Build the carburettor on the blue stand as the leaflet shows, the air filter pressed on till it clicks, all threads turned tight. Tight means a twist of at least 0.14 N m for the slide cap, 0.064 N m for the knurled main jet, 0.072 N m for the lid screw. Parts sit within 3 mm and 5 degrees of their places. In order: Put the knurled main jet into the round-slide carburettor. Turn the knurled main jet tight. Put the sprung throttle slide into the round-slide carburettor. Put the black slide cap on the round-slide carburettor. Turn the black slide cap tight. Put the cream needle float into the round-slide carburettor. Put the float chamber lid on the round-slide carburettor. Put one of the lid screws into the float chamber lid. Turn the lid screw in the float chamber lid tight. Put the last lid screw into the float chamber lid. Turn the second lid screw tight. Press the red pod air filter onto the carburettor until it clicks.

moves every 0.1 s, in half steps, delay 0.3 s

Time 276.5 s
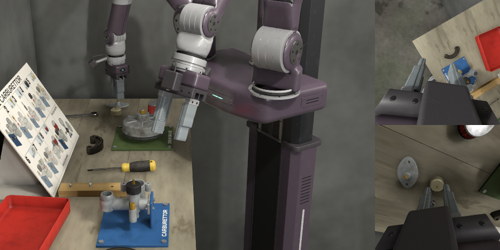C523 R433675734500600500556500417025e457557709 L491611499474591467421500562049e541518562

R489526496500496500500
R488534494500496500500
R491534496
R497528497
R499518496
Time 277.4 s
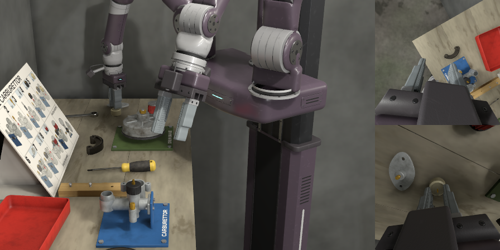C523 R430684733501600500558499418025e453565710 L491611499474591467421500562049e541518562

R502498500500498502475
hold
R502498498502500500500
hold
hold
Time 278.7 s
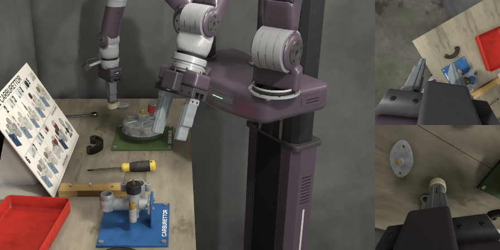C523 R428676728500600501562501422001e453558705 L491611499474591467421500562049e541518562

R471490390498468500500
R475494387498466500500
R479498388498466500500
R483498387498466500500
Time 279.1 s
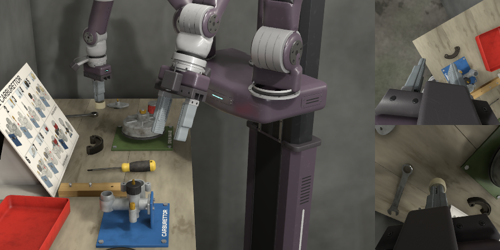C523 R420669709500600501577501436001e448550692 L491611499474591467421500562049e541518562

R489498386498466498500
R495496384498464500500
R501496385498464500500
R506494388498464500500
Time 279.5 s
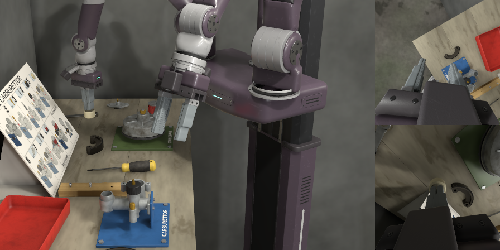C523 R414668683500600501591501459001e444548676 L491611499474591467421500562049e541518562

R511494387498464500500
R518494387498464500500
R520492389498464498500
R524488390498464498500
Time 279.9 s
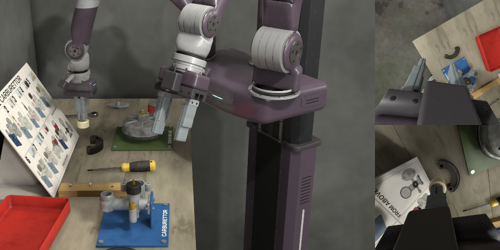C523 R414667659500600501599501484001e443547660 L491611499474591467421500562049e541518562

R528486389498464500500
R533486392498464500500
R538484393498464498500
R541482392498464498500
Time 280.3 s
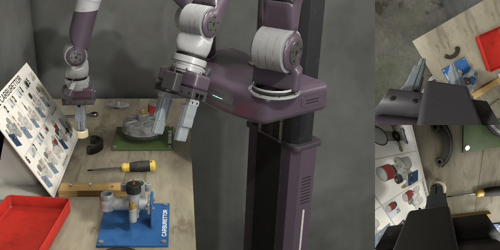C523 R418665635500600501599500510001e446545645 L491611498474591467421500562049e541518562

R546482395498464498500
R549484399498466498500
R554484402498466498500
R558484403498466500500
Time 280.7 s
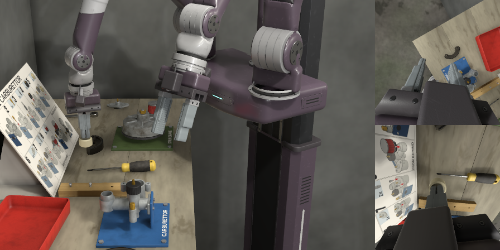C523 R425662613499600501593500536001e453543630 L491611498474591467421500562049e541518562

R562486404498466500500
R565488407498468498500
R568490411498468498500
R569494415498470498500
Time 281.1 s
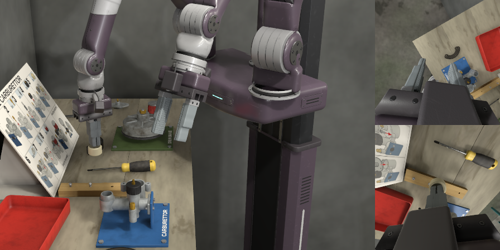C523 R435659595499600501584500555001e462542619 L491611498474591467421500562049e541518562

R572496420500472498500
R571500425500472498500
R569502431498474498500
R558504448498480498500
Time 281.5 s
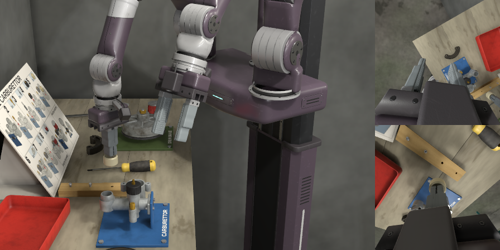C523 R451657573499600500567500574001e471543609 L491611498474591467421500562049e541518562

R541502464498486498500
R521502483
hold
hold
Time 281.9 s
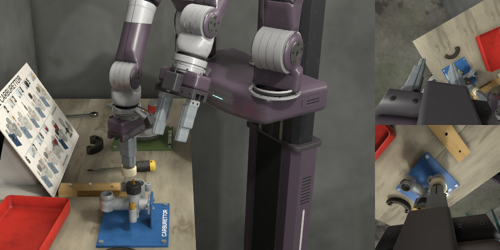C523 R463658560499600500554500584001e480546601 L492611498474591467421500562049e541518562

R501498504
hold
R504502501
R508508500
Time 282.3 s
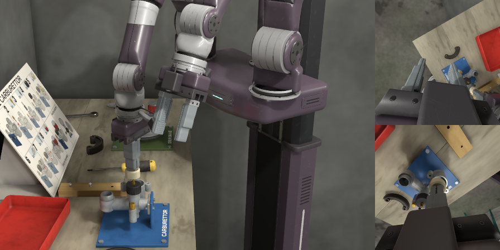C523 R465658558500600500552500585001e481547600 L491611498474591467421500562049e541518562

R508512500
R506512501
R504512501
R502512502
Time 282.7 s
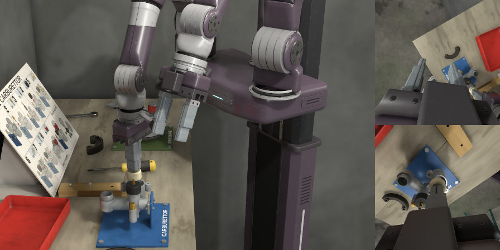C523 R466659558500600500552500585001e482548599 L491611498474591467421500562049e541518562

R500514502
R500516502
R500522502
R500526502
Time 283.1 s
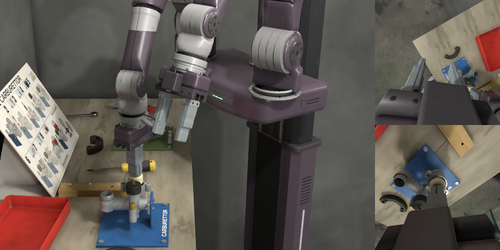C523 R467663558500600500552500585001e482550598 L491611498474591467421500562049e541518562

R501528504
R501526504
R501522504
R500518502
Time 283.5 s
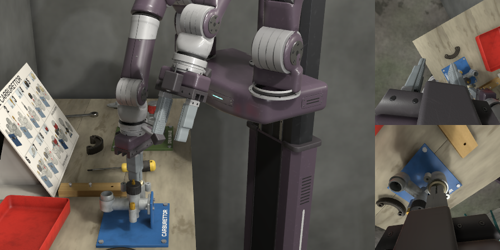C523 R467667558500600500552500585001e481554596 L491611498474591467421500562049e541518562

R500512502
R500508502
R500504502
R500504502
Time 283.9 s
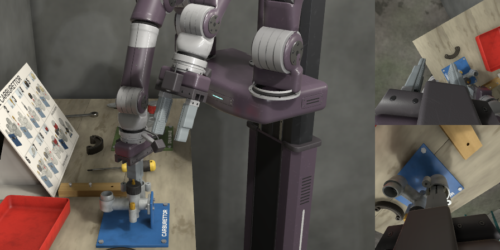C523 R467672558500600500552500585001e481557595 L491611498474591467421500562049e541518562

hold
hold
hold
R500502502500500500510
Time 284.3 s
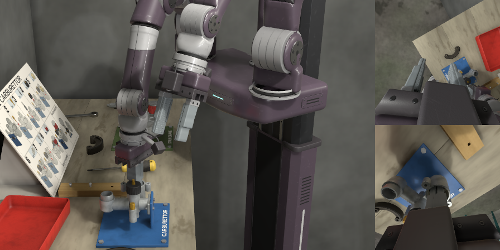C523 R467674558500600500552500585001e480559594 L492611498474591467421500562049e541518562

R500502502500500500508
hold
hold
R501486504
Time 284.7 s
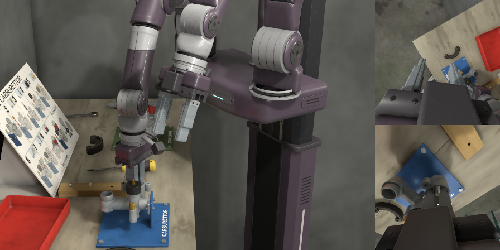C523 R466674558500600500552500585010e480559594 L491611498474591467421500562049e541518562

R501462504
R483450516500502500500
R455458537500508500500
R431474559500512500505
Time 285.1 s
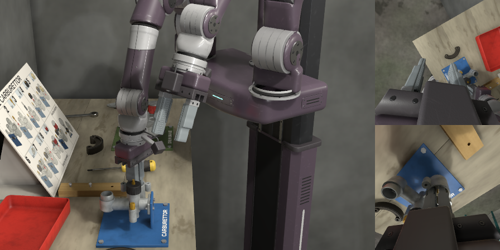C523 R467673558500600500552500585009e480558595 L491611498474591467421500562049e541518562

R423488575500516500500
R423496585498516502500
R426500588498518502500
R428502592498518502500
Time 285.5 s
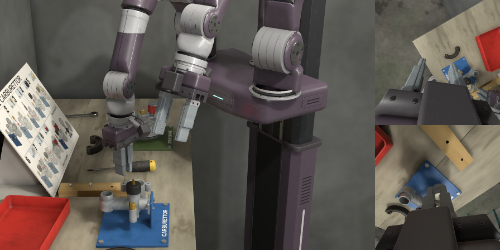C523 R456665566500600499557500582014e476551601 L491611498474591467421500562049e541518562

R431504593499518504500
R435504595499520504503
R438504598500520502500
R441506603500522502500
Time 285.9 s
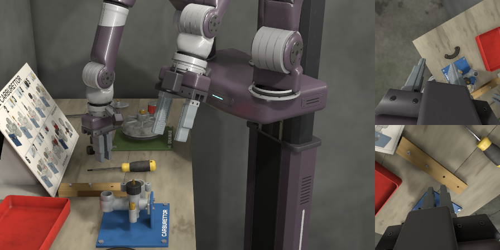C523 R441665585499600497567503574014e465548611 L491611498474591467421500562049e541518562

R445504603500522502500
R452504607502522502503
R459504608504522499500
R465506608504522499500
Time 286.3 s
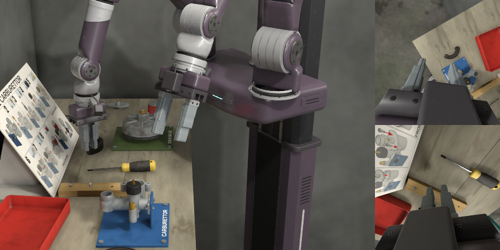C523 R428666605497600497578504563017e456546623 L491611498474591467421500562049e541518562

R470506611504522499500
R472504615502524500503
R476504614502524500500
R481504615502524500500
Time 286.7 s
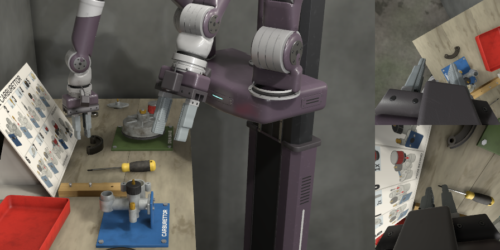C523 R419667627498600499587503550020e448547636 L491611498474591467421500562049e541518562

R485502616502522500500
R487502618502522502503
R489502617503524503500
R491502617503524503500
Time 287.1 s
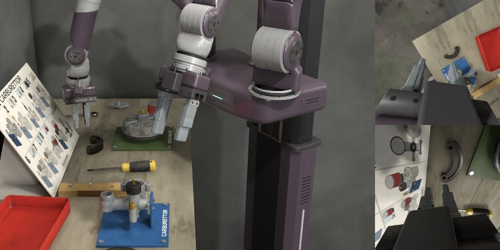C523 R415668651499600499594502535023e444547652 L491611499474591467421500562049e541518562

R497500615503522503500
R502500616502520502504
R505502616502520502500
R509502615502520502500
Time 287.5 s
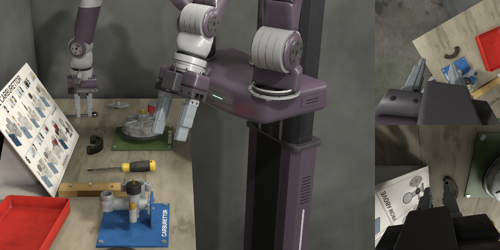C523 R413669675497600500598503519026e443548668 L491611499474591467421500562049e541518562

R515504613502520500500
R518502615502518498503
R522504614502518498500
R525504611502516498500
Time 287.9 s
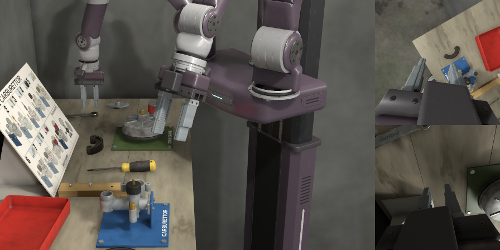C523 R414669696496600500600504506030e445550684 L491611499474591467421500562049e541518562

R527506611502516498500
R528508606502514498503
R531510604500512498500
R533512601500512498500
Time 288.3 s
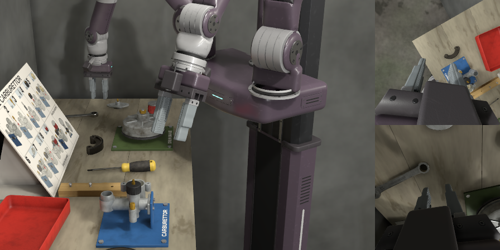C523 R419671723498600500600502492033e450554698 L491611499474591467421500562049e541518562

R536514596502512500500
R535512582502508500500
R528510561502506500500
R517506537502504500503
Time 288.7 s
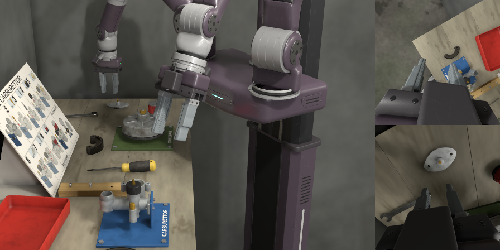C523 R425673744500600499599500483036e455561711 L491611499474591467421500562049e541518562

R508502517
hold
hold
hold
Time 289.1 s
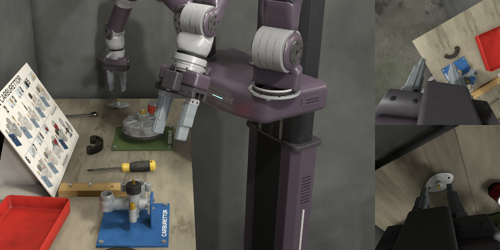C523 R430675756500600499598500479039e459567718 L491611499474591467421500562049e541518562

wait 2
R500518492500498500500
R500538484
R500548484500498500500
R502544489
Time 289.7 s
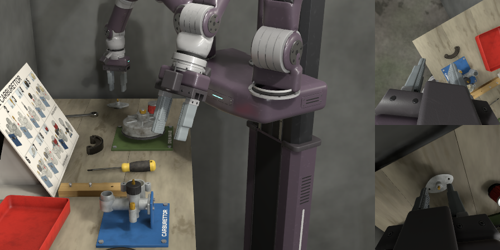C523 R430676756500600500598500479039e459567718 L491611499474591467421500562049e541518562

R501536494
R501524496
R502512498
hold
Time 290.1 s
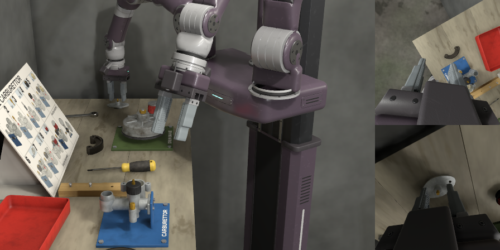C523 R430686753500600500598500480039e457574719 L491611499474591467421500562049e541518562

hold
R502498498500500500461
hold
hold
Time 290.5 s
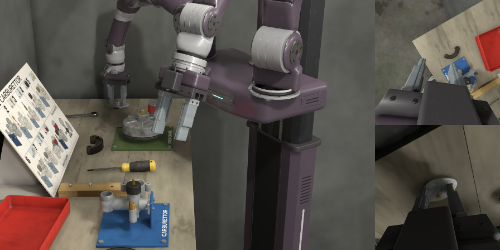C523 R430688753500600500598500480039e457577719 L491611499474591467421500562049e541518562

hold
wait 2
R499474494500496500500
R494450483500490502500
R484438456500478502500
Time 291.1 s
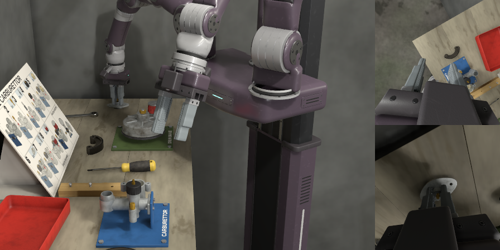C523 R430688753500600500598500480016e457577719 L491611499474591467421500562049e541518562

R476438428500466500500
R471448408500456498500
R473462397498452498500
R476476395498450500500
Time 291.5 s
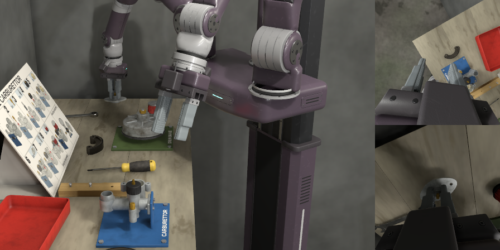C523 R427679747499600501600501491016e456568716 L491611499474591466421500562049e541518562

R477484390498448500500
R481490389498448500500
R481492389498446500500
R483490389498446500500
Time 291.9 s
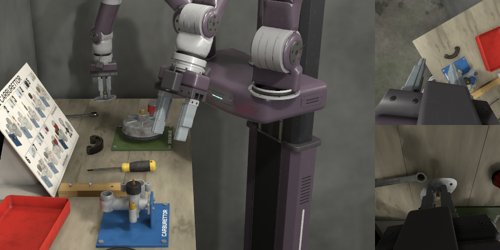C523 R421672726500600501597500526016e452557703 L491611499474591467421500562049e541518562

R485488389498444498500
R487484388498442498500
R490480392498444500500
R492476391498444500500
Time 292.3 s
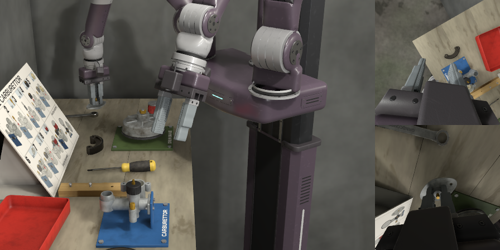C523 R417670703500600500580500561016e447552690 L491611499474591467421500562049e541518562

R496476390498442500500
R498474390498440500500
R498472392498442500500
R498470390498442500500
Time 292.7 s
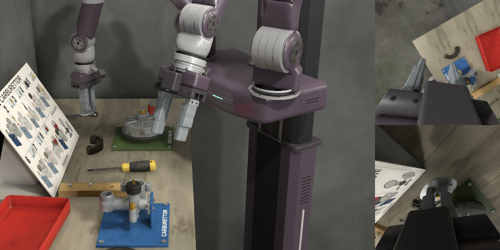C523 R414666680500600500549500587016e445547675 L491611499474591467421500562049e541518562

R500470389498440500500
R502470391498440498500
R505470392498442498500
R506470392498442500500
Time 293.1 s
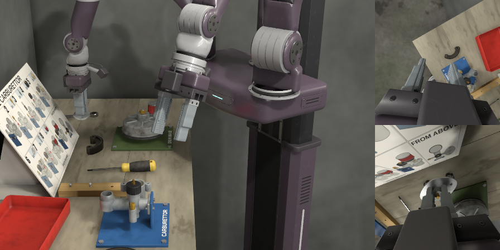C523 R413661657499600501509500600016e446543659 L491611498474591467421500562049e541518562

R511472393498444500500
R515472392498444498500
R519474393498444498500
R521474393498444500500
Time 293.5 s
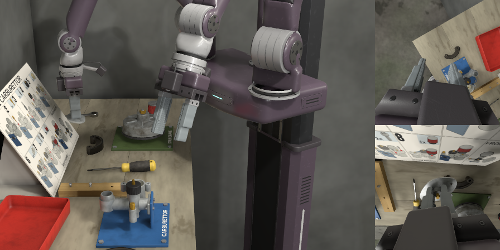C523 R414655634500600500467499594016e450539646 L491611498474591467421500562049e541518562

R526478396498446500500
R530480395500446498500
R535484400500448498500
R538488403498450500500
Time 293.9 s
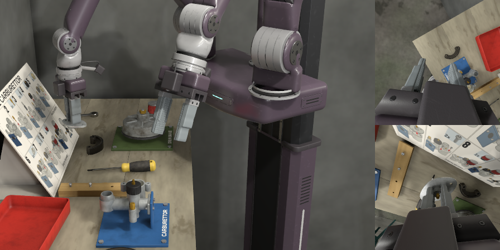C523 R418650612500600500433500574016e455538634 L491611498474591467421500562049e541518562

R538492412498454500500
R532496433498464498500
R522498454498474498500
R513498477
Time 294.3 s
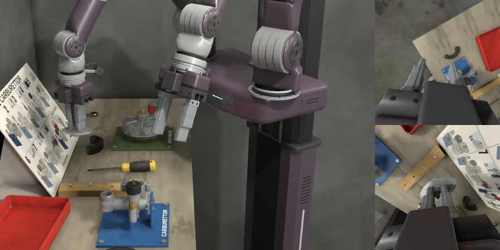C523 R425647591500600501411499545016e460539623 L491611498474591467421500562049e541518562

hold
hold
hold
hold
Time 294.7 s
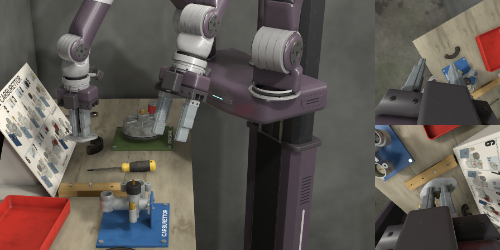C523 R429647582500600500405500531016e463540617 L491611498474591467421500562049e541518562

hold
R499500504
hold
R499498504
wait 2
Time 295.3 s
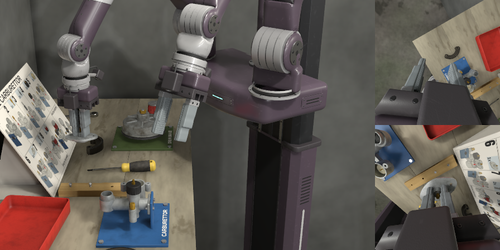C523 R429647583500600500405500531016e463540617 L491611498474591467421500562049e541518562

hold
B497506500
B493517501
B487531502
R511496495500498502500 B482543504
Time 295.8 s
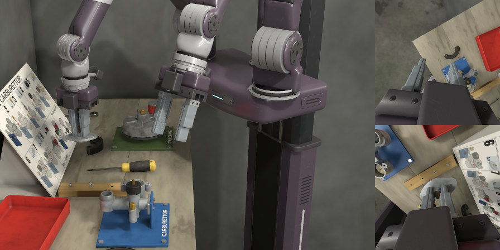C523 R428647583500600500405500531016e463540618 L491611498474591467421500562049e541518562

B478551504
R507496496 B476554504
B476554504
B479547504
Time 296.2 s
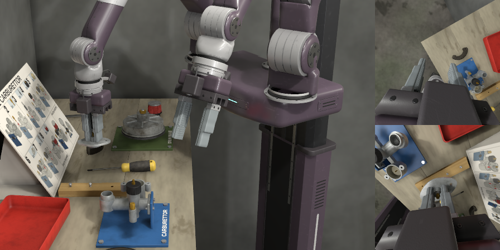C523 R438647576501600499405501530016e474540610 L502611492475591466421501561049e552518555

B484537504
B490525503
B496511501
hold
